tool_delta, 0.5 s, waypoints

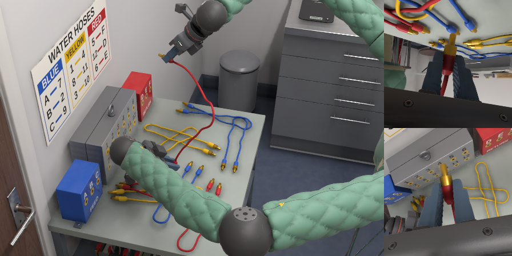R -64 851 1386, -59 77 22, 49 12 86, 15. L -49 1137 1215, 64 64 42, -43 -16 89, 15. Base. Camera 1238, 0 63 78, 100 -1 0

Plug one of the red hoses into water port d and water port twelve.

R467613597516491499485 L462611500509563537485 B500500500
